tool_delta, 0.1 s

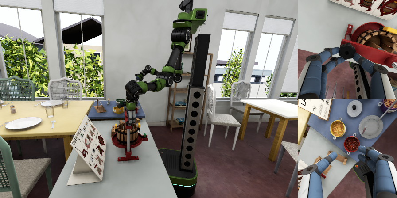R -128 318 1640, -35 94 3, 61 20 77, 51, tips 0 -35 145, 12 34 147, -12 34 147. L -96 392 862, 2 100 -1, -38 2 93, 22, tips 0 21 143, 12 -26 147, -12 -12 144. Base. Camera 1386, 1 27 96, 100 -5 0

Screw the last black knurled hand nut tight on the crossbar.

R500499501500500500500t500500500i500500500m500500500 L509499497499502506485t500471485i500529489m500515492 B500500500
